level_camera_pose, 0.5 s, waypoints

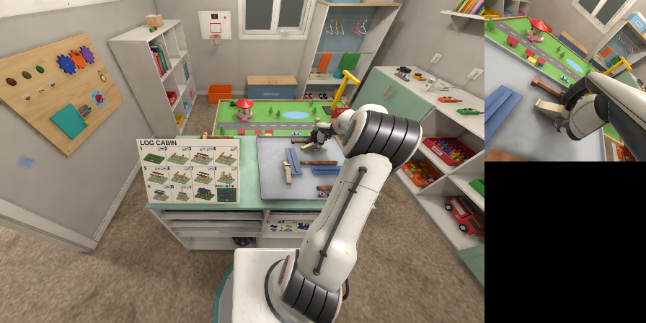R 430 645 712, -1 100 2, 7 -2 100, 32, tips 21 39 176, 33 93 178, 9 93 177, -14 57 91, -30 56 84. Base. Head 0 48. Camera 692, 0 74 67, 100 0 0
R607661428499600502507498600032t500500500i500500500m500500500r500500500l500500500 B500500500 E500500

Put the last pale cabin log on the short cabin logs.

R607655428500600502507498600032t499499500r500500502 E499500
